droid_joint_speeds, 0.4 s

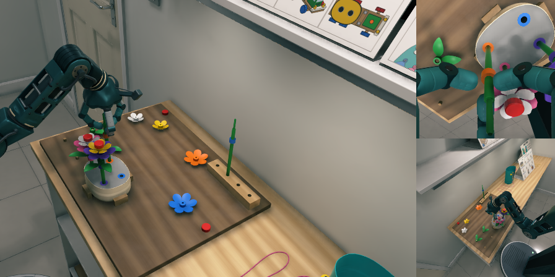R joints 7 4 128 18 -94 159, 429 -8 986, 3 0 -100, -93 -36 -3, 19, tips 0 -18 136, 15 9 136, -16 9 136. Torso joints 769. Base. Camera 119 -850 1634, 49 62 -61, 82 -58 7

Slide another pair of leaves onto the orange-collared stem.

[0.00, 0.24, 0.23, 0.02, -0.44, 0.14, 0.87, 0.000, 0.000, 0.000, -0.002, -0.001, 0.003, 0.000, 0.000, 0.000, 0.000, 0.000, 0.000, 0.000]
